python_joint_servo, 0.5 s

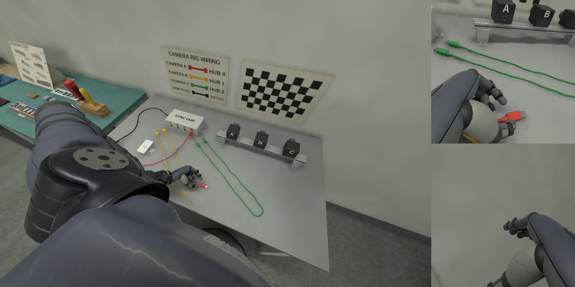R joints 1 45 23 141 32 -63 80, 499 -329 455, 76 47 -45, 64 -66 39, 96, tips 15 -12 123, 21 106 124, 4 106 125, -13 107 122, -28 104 102. L joints 41 79 -121 115 -83 -40 -161, 284 261 37, 16 -71 -68, -97 -22 0, 14, tips 15 -27 124, 15 -68 125, 6 -44 74, -10 -41 66, -21 -39 59. Torso joints 842. Base. Head 34 53. Camera 112 42 695, 50 34 -80, 56 -83 0
right.servo_j([0.025, 0.789, 0.405, 2.460, 0.564, -1.095, 1.390])
right.gripper.move(0.096)
right.move_thumb(0.015, -0.012, 0.123)
right.move_index(0.021, 0.106, 0.124)
right.move_middle(0.004, 0.106, 0.125)
right.move_ring(-0.013, 0.107, 0.122)
right.move_little(-0.028, 0.104, 0.102)
left.servo_j([0.718, 1.377, -2.114, 2.010, -1.456, -0.706, -2.817])
left.gripper.move(0.014)
left.move_thumb(0.015, -0.027, 0.124)
left.move_index(0.015, -0.068, 0.125)
left.move_middle(0.006, -0.044, 0.074)
left.move_ring(-0.010, -0.041, 0.066)
left.move_little(-0.021, -0.039, 0.059)
torso.move(0.842)
base.move(0.000, 0.000, 0.000)
head.move(0.598, 0.927)

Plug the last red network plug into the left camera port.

right.servo_j([0.025, 0.789, 0.406, 2.460, 0.565, -1.094, 1.390])
left.servo_j([0.678, 1.291, -2.106, 1.958, -1.396, -0.761, -2.850])
left.gripper.move(0.015)
left.move_thumb(0.015, -0.026, 0.124)
left.move_middle(0.006, -0.044, 0.073)
left.move_ring(-0.010, -0.040, 0.066)
head.move(0.597, 0.926)
